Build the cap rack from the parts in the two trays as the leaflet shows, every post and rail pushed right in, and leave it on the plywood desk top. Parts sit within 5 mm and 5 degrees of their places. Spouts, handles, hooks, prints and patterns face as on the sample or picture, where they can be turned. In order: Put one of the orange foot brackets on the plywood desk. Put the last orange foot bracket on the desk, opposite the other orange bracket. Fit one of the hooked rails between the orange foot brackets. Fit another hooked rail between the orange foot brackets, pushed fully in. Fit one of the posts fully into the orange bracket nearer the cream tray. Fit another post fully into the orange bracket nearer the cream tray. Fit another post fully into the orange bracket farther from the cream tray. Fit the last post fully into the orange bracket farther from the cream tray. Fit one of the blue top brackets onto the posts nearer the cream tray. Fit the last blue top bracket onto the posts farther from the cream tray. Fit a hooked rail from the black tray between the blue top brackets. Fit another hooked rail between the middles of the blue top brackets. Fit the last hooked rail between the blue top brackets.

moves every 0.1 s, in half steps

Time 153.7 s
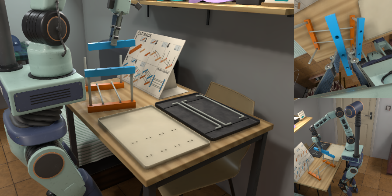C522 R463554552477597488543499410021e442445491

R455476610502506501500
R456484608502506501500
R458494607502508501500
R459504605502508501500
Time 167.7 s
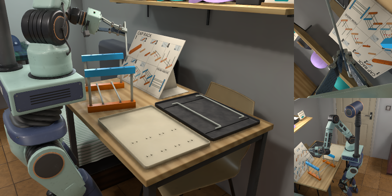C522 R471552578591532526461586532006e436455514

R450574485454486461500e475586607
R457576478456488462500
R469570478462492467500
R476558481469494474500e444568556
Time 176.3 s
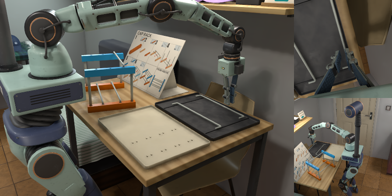C522 R592614519507600504586492550015e512514480

R522518426
R523518428
R520516436
R512516462
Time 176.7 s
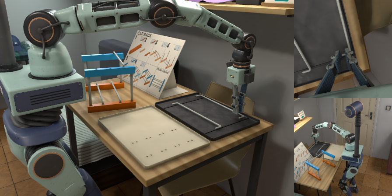C522 R597618503507600505586492550015e514517473

R504518488
R500516500
R500514500
R495510497
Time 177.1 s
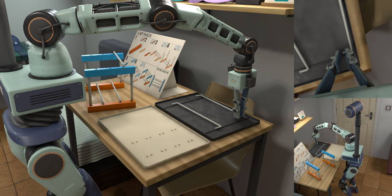C522 R597621502507600505586492550015e515520472

R490504493
R487504491
R487504491
R486504493
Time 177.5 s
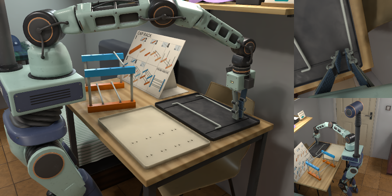C522 R595621500507600505586491550015e514516470

R485502494
R491494496e497486486
R496484502
R495480525
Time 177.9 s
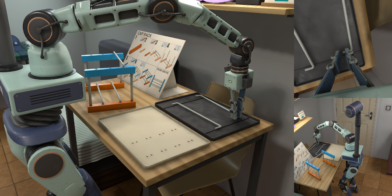C522 R593620499507600505586491550015e514512468

R488486552
R485492575
R483494581
R482496582
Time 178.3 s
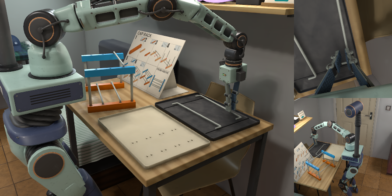C522 R590617514507600505586492550015e513511476

R485496570
R493498541
R497500515
hold
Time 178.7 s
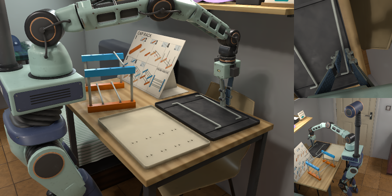C522 R588617523507600504586492550015e512512482

hold
R500508500501506498500
R501518498501510498500
R503520499500508500500
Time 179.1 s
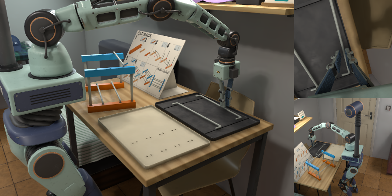C522 R588619523508600505588491547015e512513482

R506518502
R503516502
R502516501
R500510500
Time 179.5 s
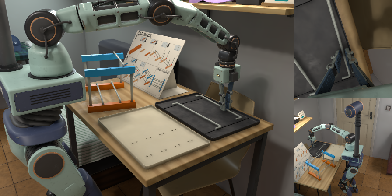C522 R589622524507600504589492546015e512517483

hold
hold
R501504498500500500485
hold
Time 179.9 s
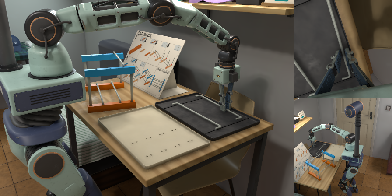C522 R589623523507600504589491546014e512517483

hold
hold
hold
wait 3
R500486500
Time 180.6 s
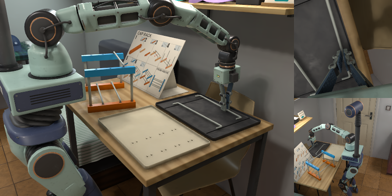C522 R589623523507600504589491546006e512517483

R500470500
R500452500
R498444499499500497500
R495430489495502489500
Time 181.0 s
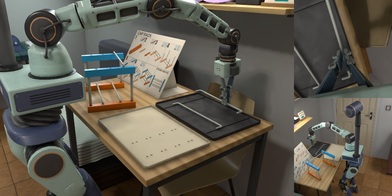C522 R589614523509600504588490546006e511509482

R491418482492504480500
R482406477490508469500
R472402473487510462500
R458398473487510459500
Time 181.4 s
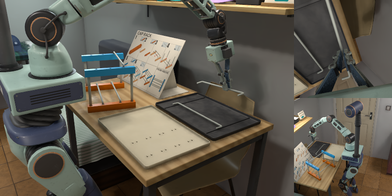C522 R585595519531595497587473542006e499481482

R444398476489512460500
R430404481489514463500e375400550
R420410486491514464500
R412420493493512468500
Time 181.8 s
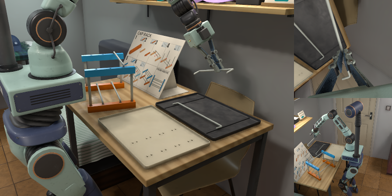C522 R571574514556582487579452538006e473459492

R405424500496510471500
R400432504499510473500
R397440509499510473500
R395444517500510476500
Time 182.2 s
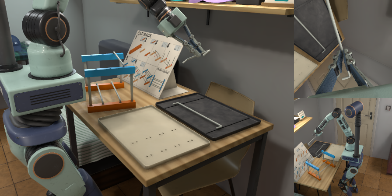C522 R550559515571568483569436533006e449448492

R391446527502508477500
R394452536503506478500
R398458546503506478500
R396464555505506479500
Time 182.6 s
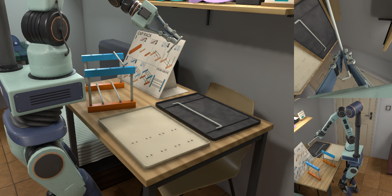C522 R527548522581556482559424528006e436443486

R394468558505504479500
R394474555505502482500
R390480553505500482500
R385484547507500483500
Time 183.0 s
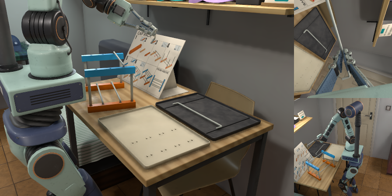C522 R505542533588545484547415523006e430443488

R379488540508498481500
R378496532509496480500
R379504528509494480500
R381514524512492479500
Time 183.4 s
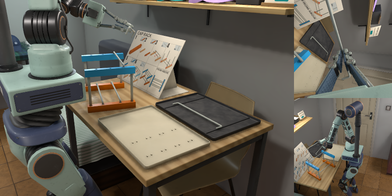C522 R479540540594533491534408517006e423446496

R386528521514490476500
R399550520516484470500
R415570521517478468500
R441588522517472468500
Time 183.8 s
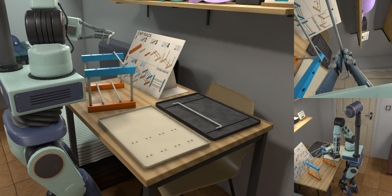C522 R458550544599513506512401508006e409458516

R466594520516472470500
R487586518513474475500
R494572515508478481500
R499540509503488492500
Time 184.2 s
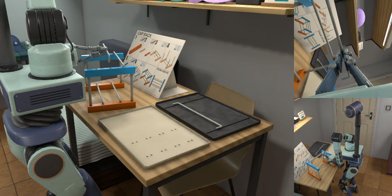C522 R453568548597492525492400499006e393486536

R501514503
hold
hold
R497508501
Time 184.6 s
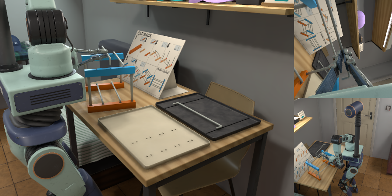C522 R454570548596491526492400498006e392488537

R497518501503500499500
R497520501
R500516500500500500500
R500514500
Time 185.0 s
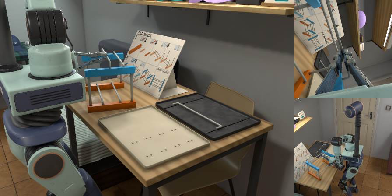C522 R453574548596491526491400497006e391492538

R500512500
hold
hold
hold
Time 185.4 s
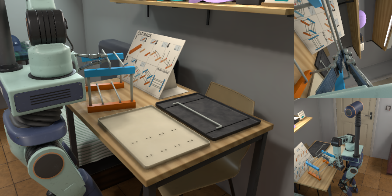C522 R453575548596490526491400497006e390494539

R500512500499500504500
R500522500
R500526500499500504500
R500524500498500503500
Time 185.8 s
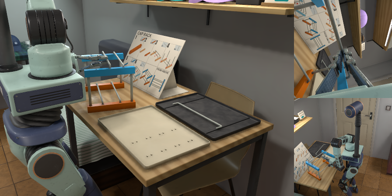C522 R453578548596491526492400497007e390496540

R498522499498500506500
R499512502
hold
hold
R499506502498500503500
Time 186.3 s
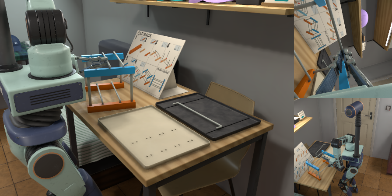C522 R453579548596491526492400497006e390497540

R497502501499500502500
hold
hold
R500500500500500500500
hold
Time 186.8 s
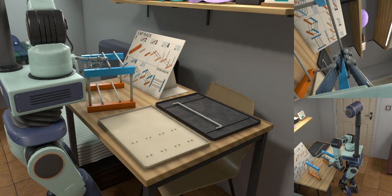C522 R453579548596491526492400498006e390497540

hold
hold
R500500500500500500513
hold
hold
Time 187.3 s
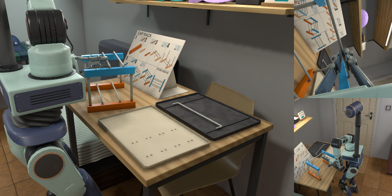C522 R453579548596491526492400498017e390497540

hold
hold
hold
R487496498
R473490493
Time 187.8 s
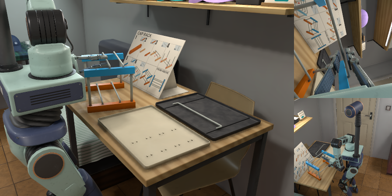C522 R452578548596491526492400498019e389496539

R466476493498500503500
R471462497494500508500
R500452514491502520500
R532448534486504531500
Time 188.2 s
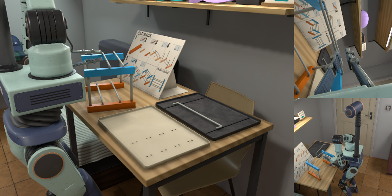C522 R447571548597500526499400502019e392484534

R566450553480504540500
R587460558478502543500
R601472551479500541500
R609484536481498538500
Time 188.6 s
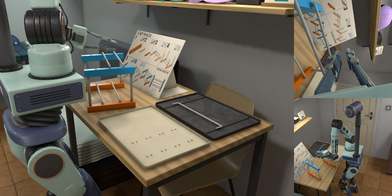C522 R464562560592533521529406517019e416458517

R612496517484498533500
R616504501486498531500
R615512482488498528500
R611516470489498526500
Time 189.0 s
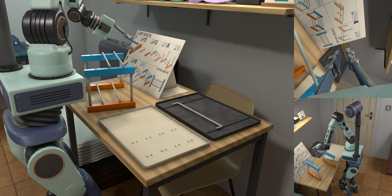C522 R488563561582555516550418527019e431449503

R606522456490498525500
R600524447490498522500
R595528437490498522500
R591532432490498525500
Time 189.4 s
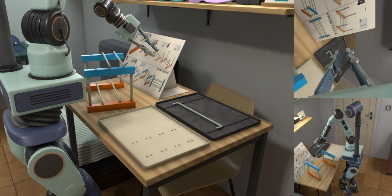C522 R510568550570570512563430534019e439447495

R585534430490498525500
R584538432490498525500
R575538440491498523500
R573536448491496520500
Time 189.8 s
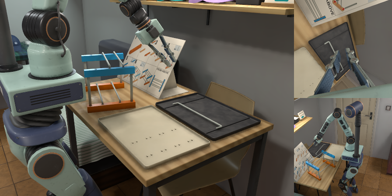C522 R528576536556583508574446539019e450448493

R566538454491496520500
R566542454491496523500
R570548449490496525500
R571556440489496529500
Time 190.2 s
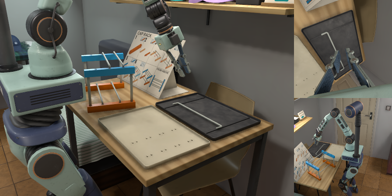C522 R543585526541591503581462544019e469454487

R567566435489494534500
R558570431489494536500
R547576428488494538500
R537578429490492539500
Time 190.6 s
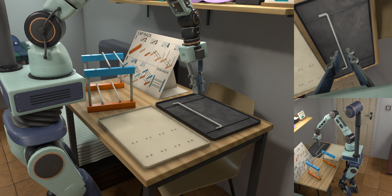C522 R556600511515599496586489549019e493471475

R524570437489492536500
R516556445491494530500
R508532471496498517500
R502510490
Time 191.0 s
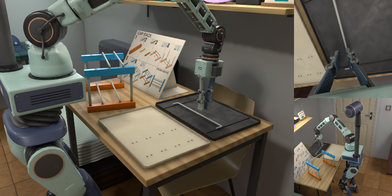C522 R560612501492599491584511552019e505489469

hold
hold
hold
hold
R502498501
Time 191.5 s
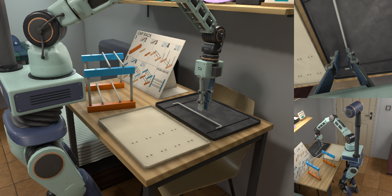C522 R560612500493599491585511552019e505488469

hold
R502500501
hold
hold
hold
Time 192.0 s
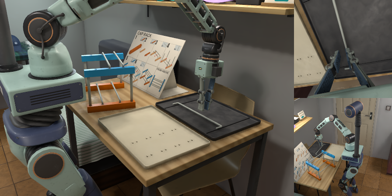C522 R560612501493599491585510552019e505489470

R505526503500500500496
R508550506
R508548506
R508524503
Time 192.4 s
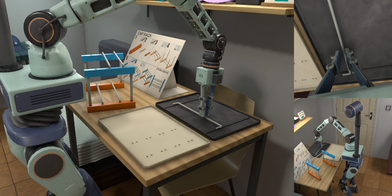C522 R562620502493599491585511552015e508494471

R504514501
R502516501
R500512500
hold
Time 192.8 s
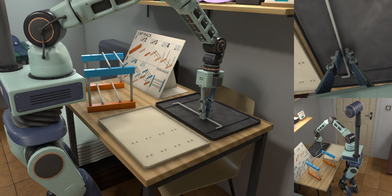C522 R562622502493599491585511552015e509497472

hold
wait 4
R498502499
hold
hold
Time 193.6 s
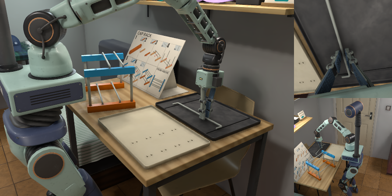C522 R562622502494599491585510552016e509496472

R500500500500500500484
hold
hold
hold
